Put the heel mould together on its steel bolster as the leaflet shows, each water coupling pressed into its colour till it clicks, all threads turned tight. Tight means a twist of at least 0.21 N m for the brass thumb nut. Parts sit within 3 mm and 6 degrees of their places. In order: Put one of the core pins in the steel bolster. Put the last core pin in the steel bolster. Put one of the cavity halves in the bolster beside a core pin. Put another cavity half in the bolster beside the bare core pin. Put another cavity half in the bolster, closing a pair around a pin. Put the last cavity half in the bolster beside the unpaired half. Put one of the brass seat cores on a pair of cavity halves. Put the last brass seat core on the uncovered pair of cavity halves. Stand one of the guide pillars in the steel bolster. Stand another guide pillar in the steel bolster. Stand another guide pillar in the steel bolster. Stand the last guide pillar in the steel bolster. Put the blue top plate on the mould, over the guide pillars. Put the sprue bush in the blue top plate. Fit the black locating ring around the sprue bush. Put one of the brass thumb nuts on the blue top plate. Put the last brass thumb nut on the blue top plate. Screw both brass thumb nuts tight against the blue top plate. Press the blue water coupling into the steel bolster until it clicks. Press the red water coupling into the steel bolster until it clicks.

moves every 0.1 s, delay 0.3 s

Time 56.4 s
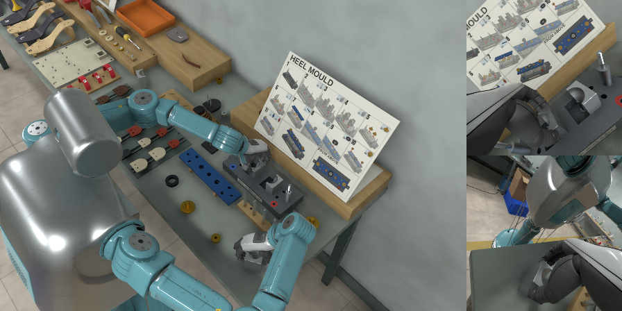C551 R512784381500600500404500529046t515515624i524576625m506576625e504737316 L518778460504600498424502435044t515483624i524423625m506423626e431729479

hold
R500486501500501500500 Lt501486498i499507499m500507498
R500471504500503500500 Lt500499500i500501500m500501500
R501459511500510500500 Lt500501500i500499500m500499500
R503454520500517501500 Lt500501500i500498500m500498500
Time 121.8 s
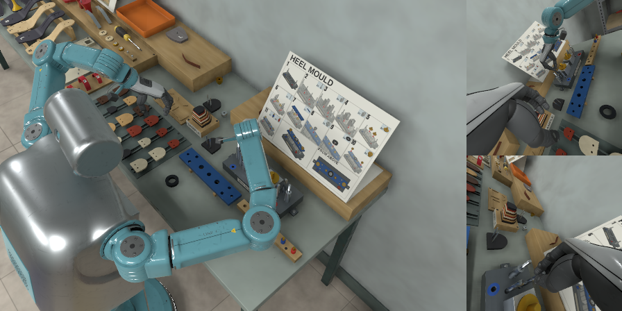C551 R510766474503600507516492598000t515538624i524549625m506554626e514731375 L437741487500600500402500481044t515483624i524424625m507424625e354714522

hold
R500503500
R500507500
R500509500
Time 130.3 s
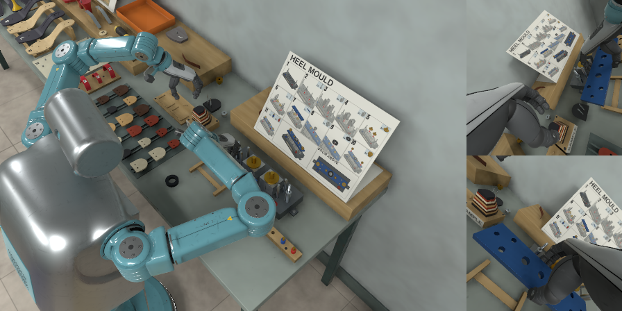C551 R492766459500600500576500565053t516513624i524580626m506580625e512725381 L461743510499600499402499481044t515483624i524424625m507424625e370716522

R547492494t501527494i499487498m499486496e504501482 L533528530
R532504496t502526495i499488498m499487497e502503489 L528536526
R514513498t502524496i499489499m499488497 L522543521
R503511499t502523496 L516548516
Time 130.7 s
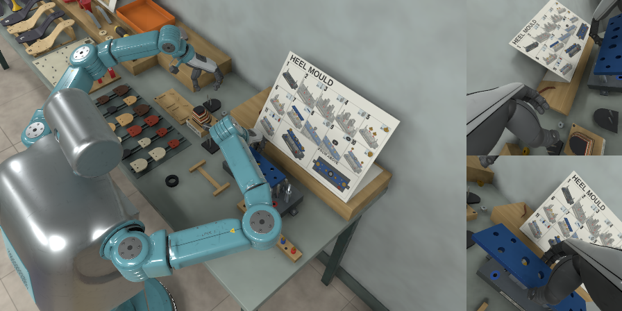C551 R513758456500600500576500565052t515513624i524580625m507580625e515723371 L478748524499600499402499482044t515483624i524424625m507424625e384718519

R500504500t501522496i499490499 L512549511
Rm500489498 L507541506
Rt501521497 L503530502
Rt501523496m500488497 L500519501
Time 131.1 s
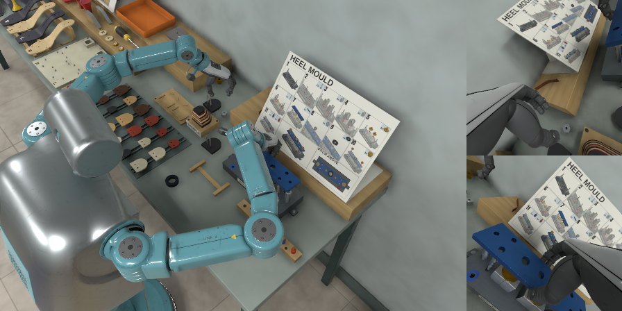C551 R522762455500600500576500565053t515513624i524580626m506580625e516725367 L488765533499600499402499481044t515483624i524424625m507424625e394726516

L500511500
L500509500
Rt501524496i499488499 L500508500
hold
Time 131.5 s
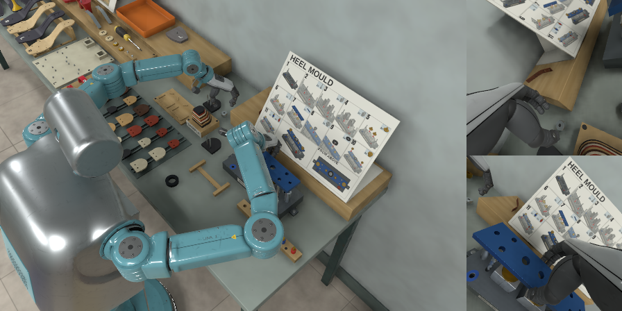C551 R522762455500600500576500565053t515513624i524580626m506580626e516725367 L490779535500600500402500481044t515483624i524424625m507424625e396734516

hold
hold
hold
hold
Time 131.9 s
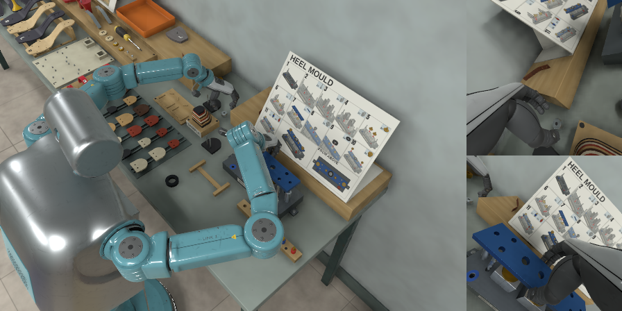C551 R522762455500600500576500565053t515513624i524580626m507580625e516725367 L490782535500600500402500481044t515483624i524424625m507424625e396735515

hold
hold
R500499500501499500500
hold
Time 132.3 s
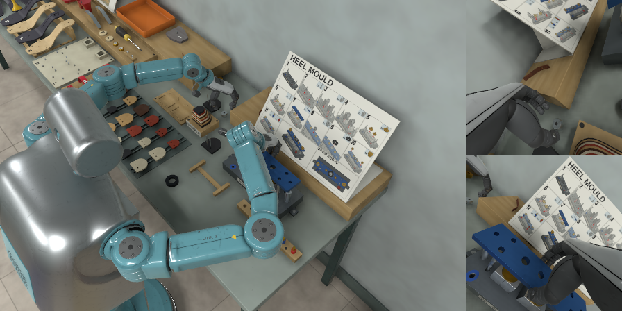C551 R522762455500600500576500565053t515513624i524580626m507580625e516725367 L490782535500600500402500481044t515483624i524424625m507424625e396735515

R500500500501499500500
R500500500
R500501500
R500502500
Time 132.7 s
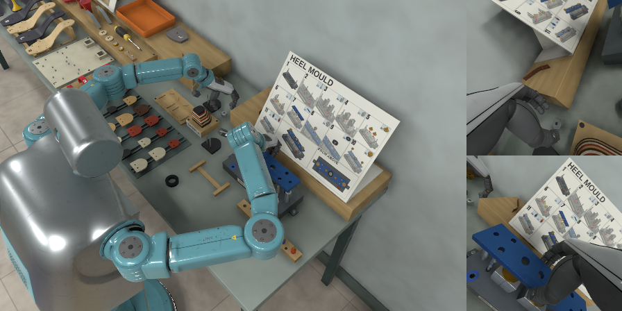C551 R522762455500600501575499566053t515513624i524580626m507580625e516726367 L490782535500600500402500481044t515483624i524424625m507424625e396735515

R500502501
R500501501
R499500500
R499501498
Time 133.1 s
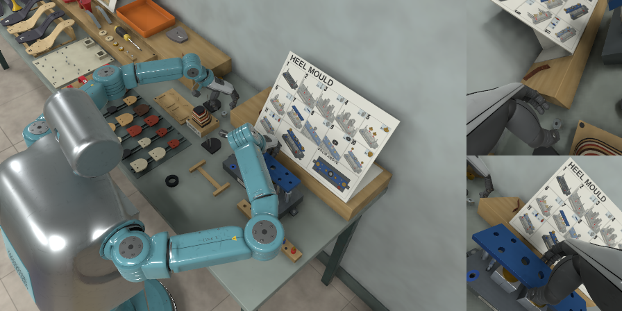C551 R522763455500600501575499566053t515513624i524580626m507580625e516726366 L490782535500600500402500481044t515483624i524424625m507424625e396735515

R499502498
R500502500
R500501501
hold
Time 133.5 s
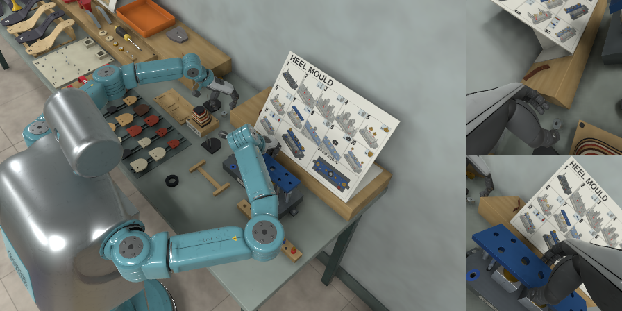C551 R522764455500600501575499566053t515513624i524580626m507580625e516727366 L490782535500600500402500481044t515483624i524424625m507424625e396735515

hold
hold
hold
hold
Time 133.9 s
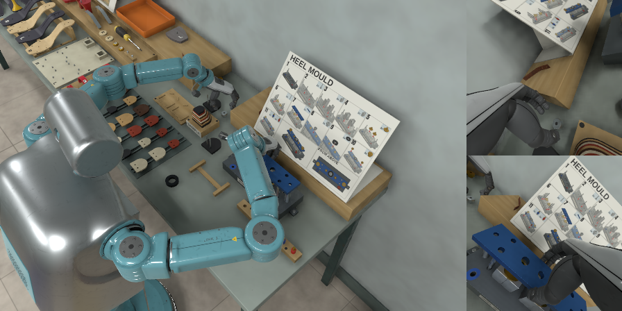C551 R522765455500600501575499566053t515513624i524580626m507580625e516727366 L490782535500600500402500481044t515483624i524424625m507424625e396735515

R500501500
R500504500499500501500t500524496i500489498
R500507500
R500507500
R501505500
R501503500
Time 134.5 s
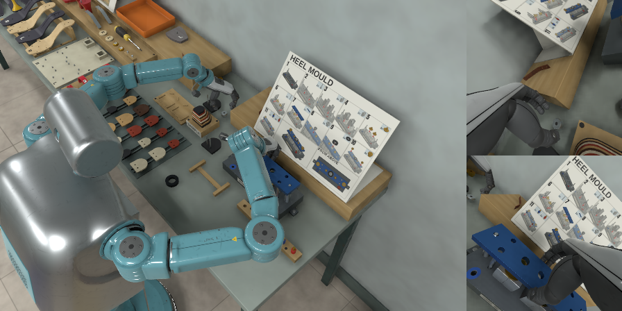C551 R522767455499600501575500566053t515513624i524580626m507580625e516728366 L490782535500600500402500481044t515483624i524424625m507424625e396735515

R499502500
R498501499
R499500500
R501500501
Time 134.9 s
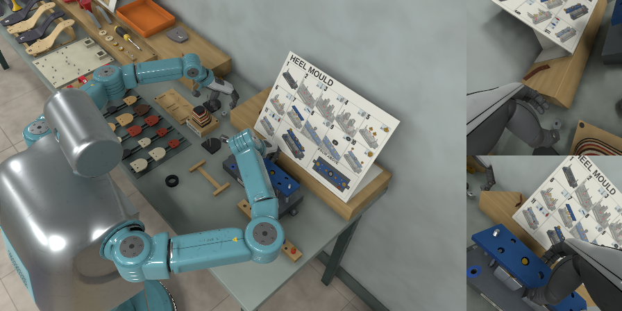C551 R522769456499600500575500566053t515513624i524580625m507580625e516729366 L490782535500600500402500481044t515483624i524424625m507424625e396735515

R500501500t501525496i499489499m499487497
R499502499
R500504499
R500505500
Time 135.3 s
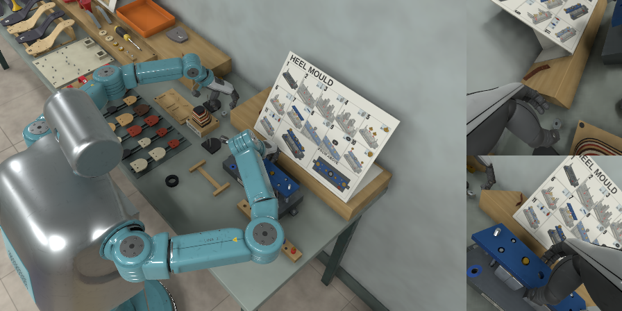C551 R522770456499600500575500566053t515513624i524580625m507580625e516730367 L490782535500600500402500481044t515483624i524424625m507424625e396735515

hold
hold
hold
hold
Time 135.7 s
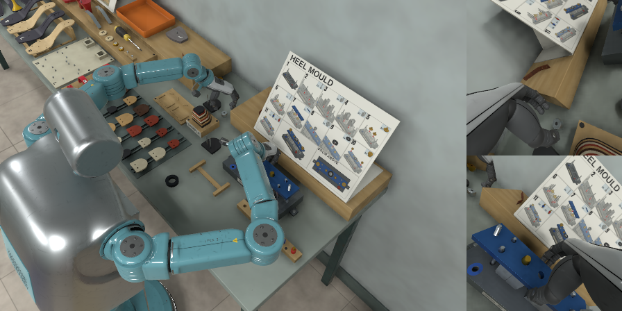C551 R522773455499600500575500566053t515513624i524580626m506580625e516731366 L490782535500600500402500481044t515483624i524424625m507424625e396735515

hold
L500505500t500494500i500505500m500505500
L499509500
L499512500i500505500
L500512500t500496500i500505500m500505500
L500511500t500496500i500505500m500505500
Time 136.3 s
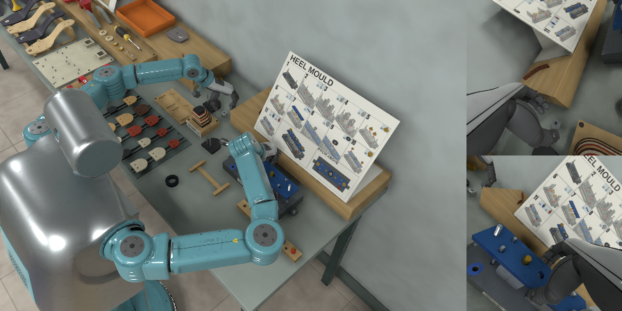C551 R522773455499600501575500566053t515513624i524580626m506580625e516731366 L490784535500600500402500481039t515480624i524426625m507426625e396736515

L500510500t500496500i500505500
L500507500t500496500i500505500m500505500
L500505499t500496500i500505500m500505500e500499501
Lt500496500i500505500m500505500
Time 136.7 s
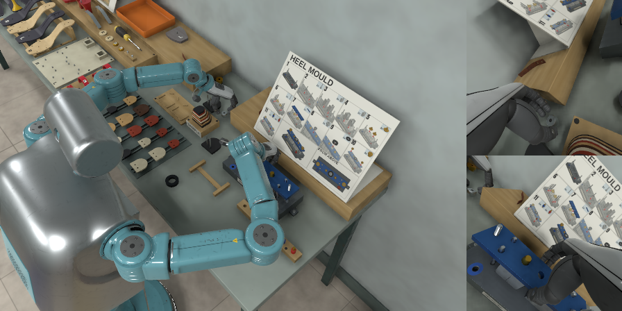C551 R522773455499600500575500566053t515513624i524580626m506580625e516731366 L490789535500600500402500481028t515475624i524432625m507432625e396738515

Lt500495500i500505500m500505500
Lt500498500i500501500m500501500
Lt500494498i499502499m500502499
Lt501489497i499504498m499503498
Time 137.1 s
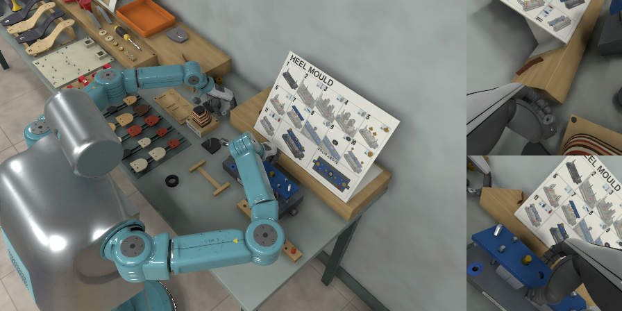C551 R522773455499600500575500566053t515513624i524580626m506580625e516731366 L490790535500600500402500481019t515472625i524438626m507437626e396739515

Lt501488497i499506498m499505498
R500500500t501519497i499491499m500490498 L500497500t501488497i499507498m499506498
Rt500507500i500497500m500497500 L500484500m500506498
R500498500t500499500i500501500m500501500 L502468499
Rt500499500i500502500m500501500 L506454497500501500500
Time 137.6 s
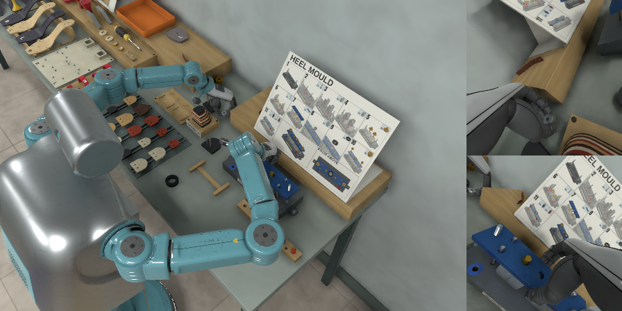C551 R522773455499600500575500566053t515513624i524580626m506580625e516731366 L490790535500600500402500481017t515470624i524438625m506438625e396738515

Rt500499500i500502500m500502500 L511448493
Rt500498500i500502500m500502500 L519448488500501500500
R500499500t500495500i500505500m500506500 L525453483500502500500
R500493500t500493500i500507500m500508500 L531461476500503500500
